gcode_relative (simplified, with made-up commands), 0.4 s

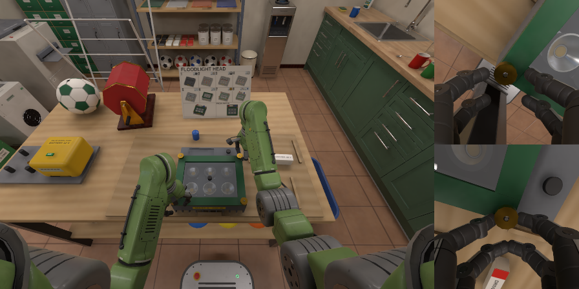R 569 -123 120, 0 0 -100, 94 34 0, 20, tips 17 -18 147, 18 18 146, -18 6 143, -18 -3 142. L 341 153 124, 0 0 -100, 56 -83 0, 40, tips 19 28 146, 18 -28 147, -18 -28 146, -18 28 146. Base. Head 0 52. Camera 108 -2 777, 62 0 -79, 0 -100 0

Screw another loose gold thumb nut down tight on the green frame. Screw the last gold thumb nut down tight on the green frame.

T1 G91 G1 X-4.7 Y-0.1 Z0.1 A0.0 B0.0 C-14.8 S4.9
T2 G91 G1 X-0.4 Y0.2 Z-0.2 A0.0 B0.0 C0.0 S39.7
